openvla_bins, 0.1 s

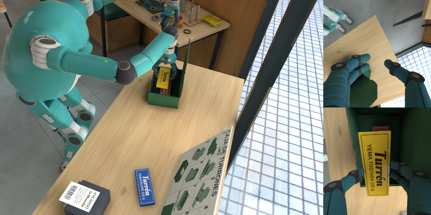R 13 -160 1343, -11 71 70, 99 15 -1, 51, tips 0 -35 145, 12 33 147, -12 32 147. L 44 -437 1490, -10 70 70, 78 -38 49, 30, tips 0 24 145, 12 -23 147, -12 -23 146. Base. Camera 959, 10 -70 -70

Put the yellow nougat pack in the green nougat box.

131 137 142 128 128 128 71 128 128 128 128 128 128 128 128 128 128 128 128 128 128 128 60 128 128 128 128 128 128 128 128 128 128 128 128
